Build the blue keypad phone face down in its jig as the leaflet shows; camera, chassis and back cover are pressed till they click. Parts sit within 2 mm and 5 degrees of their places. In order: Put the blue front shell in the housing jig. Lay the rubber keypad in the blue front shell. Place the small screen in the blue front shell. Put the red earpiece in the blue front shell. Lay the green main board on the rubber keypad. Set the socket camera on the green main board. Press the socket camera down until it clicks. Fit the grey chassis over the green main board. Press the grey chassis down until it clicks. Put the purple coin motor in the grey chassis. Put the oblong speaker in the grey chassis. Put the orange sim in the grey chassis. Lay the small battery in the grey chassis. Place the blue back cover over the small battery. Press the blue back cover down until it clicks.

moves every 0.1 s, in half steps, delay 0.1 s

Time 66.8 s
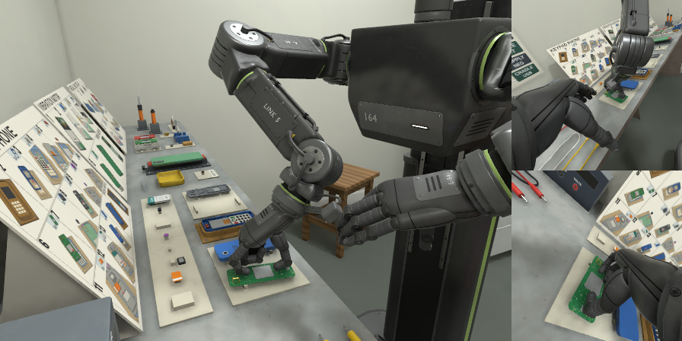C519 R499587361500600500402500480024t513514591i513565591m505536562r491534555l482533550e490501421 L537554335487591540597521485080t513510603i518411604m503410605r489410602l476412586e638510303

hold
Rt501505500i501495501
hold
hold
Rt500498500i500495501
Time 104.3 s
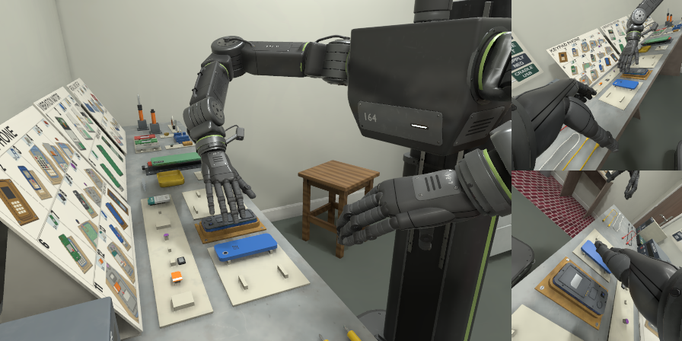C519 R482577404501600499536498407017t550582567i518607594m503617596r486612590l466597577e482504493 L537554335487591540597521485080t513510603i518411604m503410605r489410602l476412586e638510303

Rt473465496i500456501m502448458r505439459l514443473
Rt480475493r503474463l505466467
Rt489486495i500496499r501496483l504492476
Rt495495498i500499500r500499494l503500491
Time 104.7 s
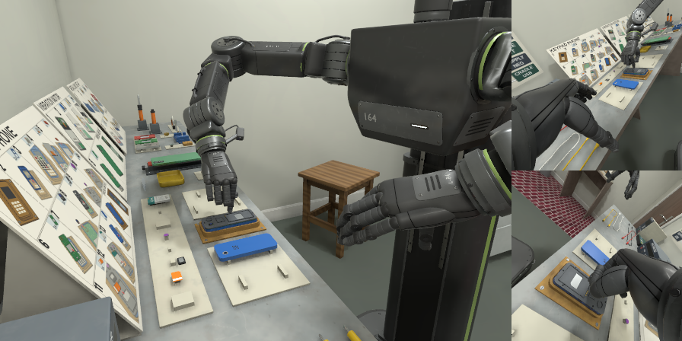C519 R482577404501600499536498407000t525544571i514542605m505537566r491534562l478533560e482504493 L537554335487591540597521485080t513510603i518411604m503410605r489410602l476412586e638510303

R502498502498500500500t498498499m500500499r500500496l501500496
R502500502494500497500t499499499i500497499
R501502504489500494500t499499499
R499504504484500489500t498499498
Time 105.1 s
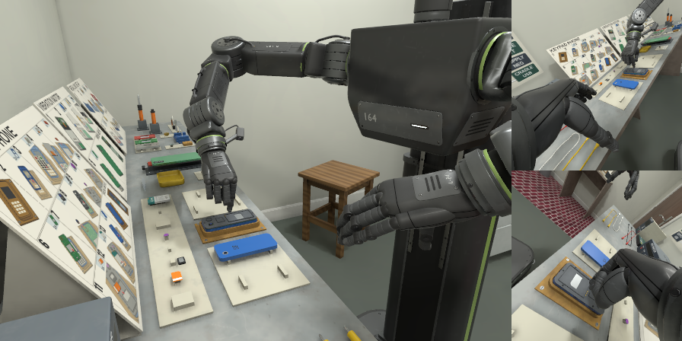C519 R482577404501600498536497407000t520538569i514541605m505537563r492534556l481532551e482505493 L537554335487591540597521485080t513510603i518411604m503410605r489410602l476412586e638510303

R499506506478502486500
R497508508473502483500
R497510508471502483500
R497510508471502483500
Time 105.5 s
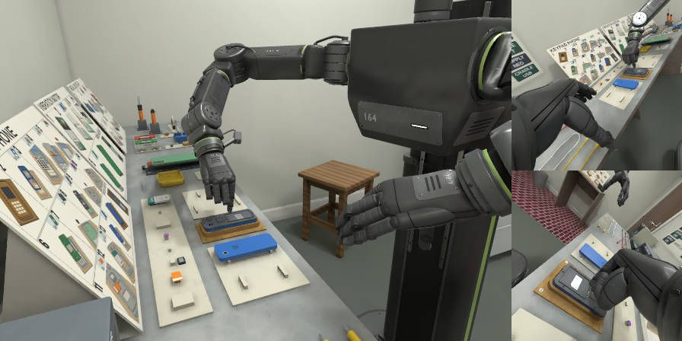C519 R482577404508599488535485407000t518537567i514540605m505537563r492534556l481532550e484510497 L537554335487591540597521485080t513510603i518411604m503410605r489410602l476412586e638510303

R497510508474502485500
R499512506482502489500
R499512504
R502512500
